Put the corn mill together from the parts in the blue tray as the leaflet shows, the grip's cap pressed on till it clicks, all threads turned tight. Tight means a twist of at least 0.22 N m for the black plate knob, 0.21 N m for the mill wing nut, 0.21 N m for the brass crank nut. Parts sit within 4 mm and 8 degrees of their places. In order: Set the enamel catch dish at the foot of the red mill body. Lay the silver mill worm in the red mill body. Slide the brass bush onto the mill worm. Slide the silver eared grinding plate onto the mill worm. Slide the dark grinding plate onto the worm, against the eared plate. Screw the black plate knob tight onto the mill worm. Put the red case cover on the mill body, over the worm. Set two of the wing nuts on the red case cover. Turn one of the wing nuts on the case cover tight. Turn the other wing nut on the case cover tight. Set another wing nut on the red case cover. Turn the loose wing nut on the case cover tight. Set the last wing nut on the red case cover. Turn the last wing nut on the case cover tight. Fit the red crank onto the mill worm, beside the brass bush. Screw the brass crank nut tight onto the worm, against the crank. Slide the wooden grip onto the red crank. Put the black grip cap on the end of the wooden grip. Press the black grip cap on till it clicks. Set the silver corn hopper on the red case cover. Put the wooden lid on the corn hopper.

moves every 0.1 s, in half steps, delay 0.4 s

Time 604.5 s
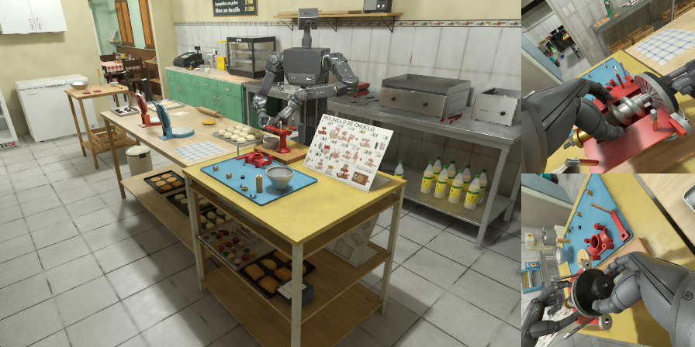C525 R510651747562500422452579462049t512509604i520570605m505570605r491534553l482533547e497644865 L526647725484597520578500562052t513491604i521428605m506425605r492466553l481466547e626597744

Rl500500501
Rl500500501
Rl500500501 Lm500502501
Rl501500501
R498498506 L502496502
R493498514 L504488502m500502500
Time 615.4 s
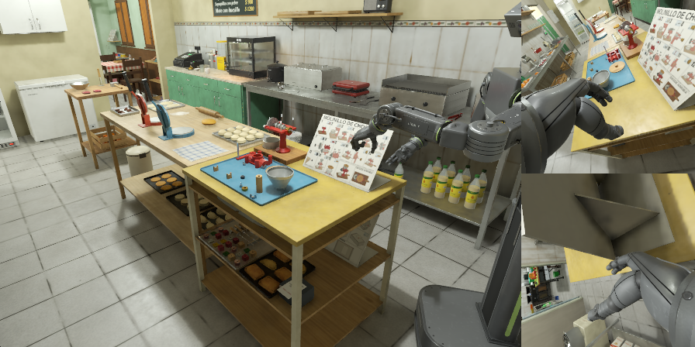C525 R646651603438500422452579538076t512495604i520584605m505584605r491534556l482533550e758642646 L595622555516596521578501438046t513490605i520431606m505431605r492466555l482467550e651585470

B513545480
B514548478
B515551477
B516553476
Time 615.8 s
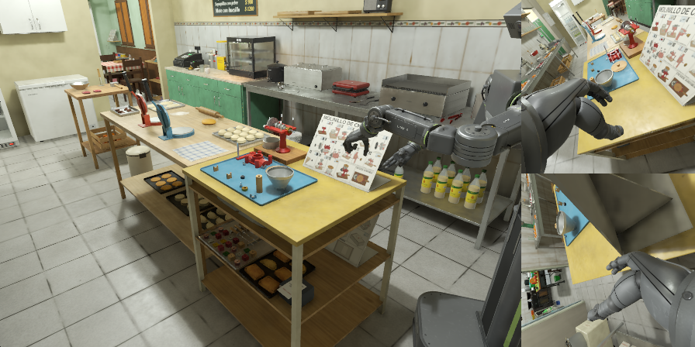C525 R639651593433500426454579541076t512495604i520584605m505584605r491534556l482533550e752642628 L584622548517596520574501433046t513490605i520431606m505431605r492466555l482467550e634585460

B517555475
B518558474
B518560473
B518562472
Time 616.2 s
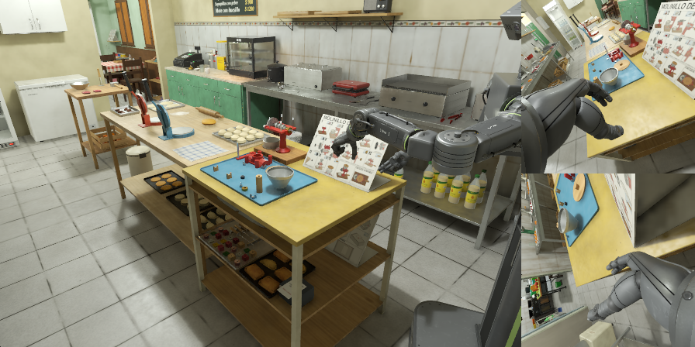C525 R630651583429500430457579544076t512495604i520584605m505584605r491534556l482533550e747642614 L573622541518596519570501429046t513490605i520431606m505431605r492466555l482467550e620585452

B519563471
B520565471
B520566470
B520567469
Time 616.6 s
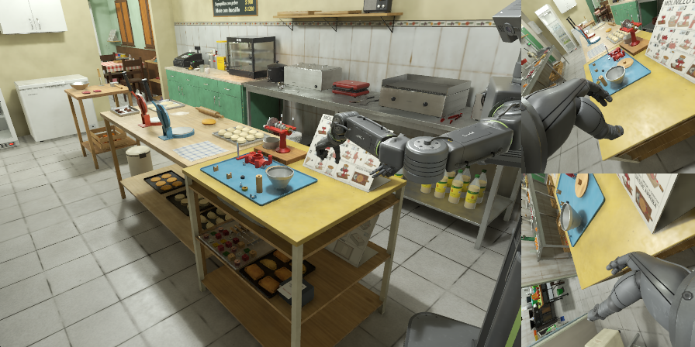C525 R615651569423500437461579548076t512495604i520584605m505584605r491534556l482533550e733642587 L554622533520596517563501423046t513490605i520431606m505431605r492466555l482467550e590585438

B521567469
B521568469
B521569469
B521569469
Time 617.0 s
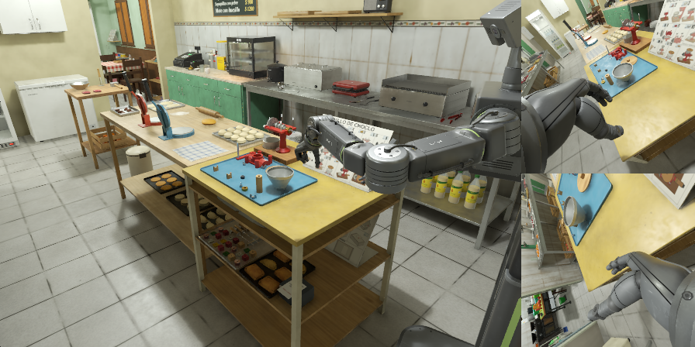C525 R599651556417500444466579551076t512495604i520584605m505584605r491534556l482533550e718642563 L536622526521596516556501417046t513490605i520431606m505431605r492466555l482467550e563585428

B521568469
B520568469
B520568470
B520567470
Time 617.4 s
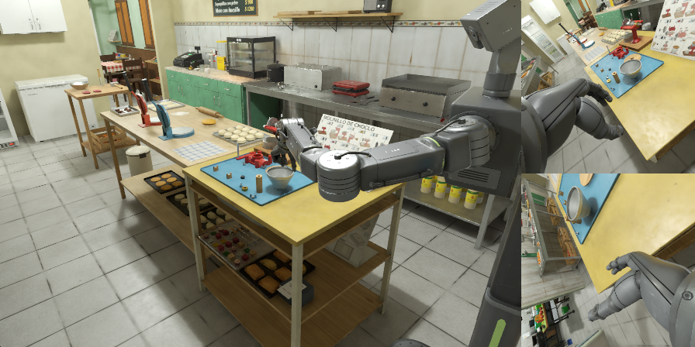C525 R584651546413500451470579554076t512495604i520584605m505584605r491534556l482533550e705642546 L518622521523596514549501413046t513490605i520431606m505431605r492466555l482467550e541585422

B520566470
B520565470
B520563471
B519561472
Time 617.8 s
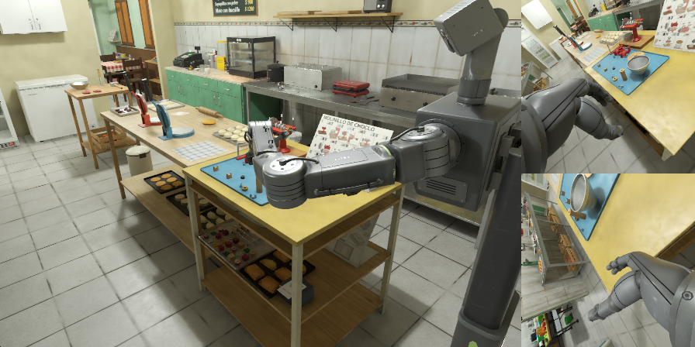C525 R565651536409500460475579556076t512495604i520584605m505584605r491534556l482533550e686642524 L497622517524596512540501409046t513490605i520431606m505431605r492466555l482467550e511585417

B518559473
B517558474
B516556475
B515553476
